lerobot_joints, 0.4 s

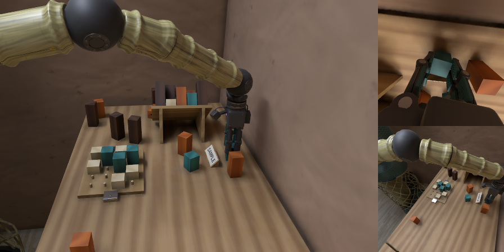R joints 108 29 29 56 -42 -60 42, 959 -434 56, 1 1 -100, -59 -81 -1, 37. Torso joints 655. Base. Camera 335 -1075 591, 50 73 -47, 83 -55 3
{"j1.pos": 108.0, "j2.pos": 28.6, "j3.pos": 29.1, "j4.pos": 56.4, "j5.pos": -42.2, "j6.pos": -60.5, "j7.pos": 41.8, "grip.pos": 33, "t1.pos": 654.6, "forward.pos": 0.0, "left.pos": 0.0, "turn_left.pos": 0.0}

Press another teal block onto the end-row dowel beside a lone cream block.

{"j1.pos": 110.3, "j2.pos": 29.5, "j3.pos": 29.8, "j4.pos": 58.0, "j5.pos": -43.5, "j6.pos": -61.9, "j7.pos": 42.7, "grip.pos": 24, "t1.pos": 654.6, "forward.pos": 0.1, "left.pos": 0.0, "turn_left.pos": 0.0}
